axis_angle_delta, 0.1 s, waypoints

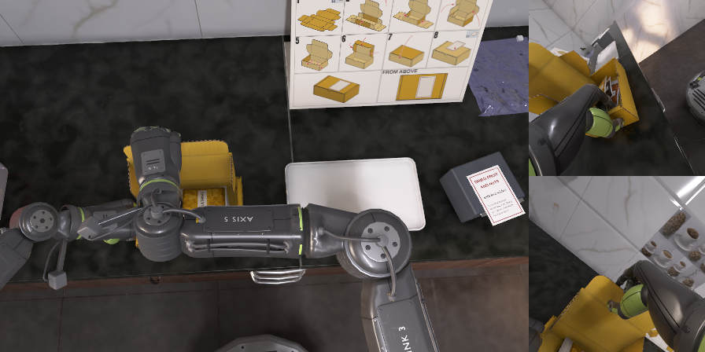R 582 133 1090, 45 4 -89, 89 9 45, 15, tips 15 26 124, 15 68 125, 6 44 75, -10 40 66, -21 39 60. L 478 208 893, 3 -17 -98, -9 98 -18, 0, tips 15 -39 123, 17 -57 124, 6 -46 67, -10 -40 61, -21 -40 55. Base. Camera 253 -22 1842, 33 -4 -94, -11 -99 1

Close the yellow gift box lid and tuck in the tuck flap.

right position: -0.1 0.1 0.0; rotation: 0.28 -0.96 0.00 1.1; gripper: 0.6; thumb: 0.0 0.6 0.0; index: 0.0 -0.4 0.0; middle: 0.0 0.0 0.0; ring: 0.0 0.0 0.0; little: 0.0 0.0 0.0
left position: -0.1 0.0 -0.7; rotation: 0.20 0.77 0.61 0.5; gripper: 0.1; thumb: 0.5 -3.5 -1.9; index: 0.6 3.0 -1.7; middle: 0.0 0.0 -0.2; ring: 0.0 0.0 -0.2; little: 0.0 0.0 -0.1
base: 0.0 0.0 0.0
